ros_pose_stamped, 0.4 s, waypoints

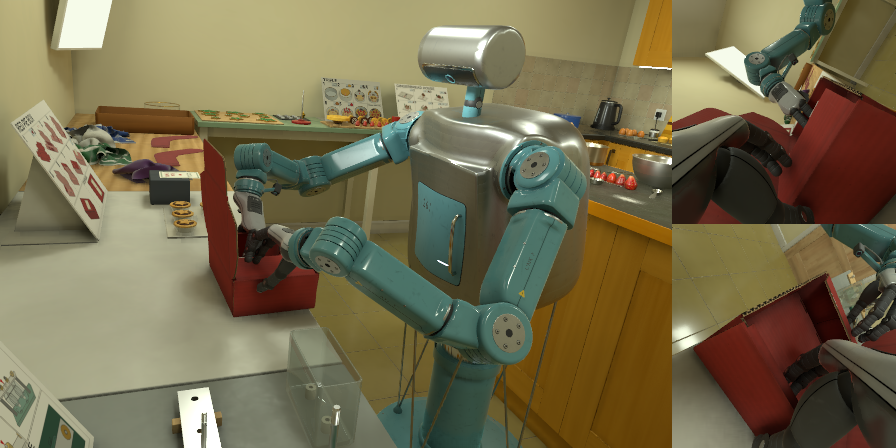R 583 -93 24, 34 -7 -94, -10 99 -11, 56, tips 15 11 124, 21 82 126, 4 83 125. L 585 104 80, 43 -41 -81, -4 88 -47, 48, tips 15 -15 125, 21 -78 126, 4 -78 125. Base. Camera 784 923 458, -36 -88 -31, -93 35 10
right_pose: {position: {x: 0.5834, y: -0.0928, z: 0.0239}, orientation: {x: -0.058, y: 0.983, z: -0.048, w: 0.168}}
right_gripper: {position: 0.0560}
right_thumb: {thumb_x: 0.0152, thumb_y: 0.0115, thumb_z: 0.1240}
right_index: {index_x: 0.0213, index_y: 0.0822, index_z: 0.1256}
right_middle: {middle_x: 0.0039, middle_y: 0.0826, middle_z: 0.1253}
left_pose: {position: {x: 0.5850, y: 0.1045, z: 0.0796}, orientation: {x: -0.074, y: 0.947, z: -0.234, w: 0.206}}
left_gripper: {position: 0.0476}
left_thumb: {thumb_x: 0.0151, thumb_y: -0.0154, thumb_z: 0.1246}
left_index: {index_x: 0.0210, index_y: -0.0781, index_z: 0.1258}
left_middle: {middle_x: 0.0038, middle_y: -0.0779, middle_z: 0.1251}
base: {forward: 0.0000, left: 0.0000, turn_left: 0.000}

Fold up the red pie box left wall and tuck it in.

right_pose: {position: {x: 0.5821, y: -0.0969, z: 0.0079}, orientation: {x: -0.063, y: 0.982, z: -0.067, w: 0.162}}
right_gripper: {position: 0.0576}
right_thumb: {thumb_x: 0.0153, thumb_y: 0.0113, thumb_z: 0.1240}
right_index: {index_x: 0.0243, index_y: 0.0852, index_z: 0.1266}
right_middle: {middle_x: 0.0039, middle_y: 0.0827, middle_z: 0.1253}
left_pose: {position: {x: 0.5857, y: 0.1034, z: 0.0644}, orientation: {x: -0.057, y: 0.953, z: -0.118, w: 0.271}}
left_gripper: {position: 0.0121}
left_thumb: {thumb_x: 0.0165, thumb_y: -0.0384, thumb_z: 0.1205}
left_index: {index_x: 0.0209, index_y: -0.0625, index_z: 0.1231}
left_middle: {middle_x: 0.0038, middle_y: -0.0689, middle_z: 0.1240}
base: {forward: 0.0000, left: 0.0001, turn_left: 0.000}
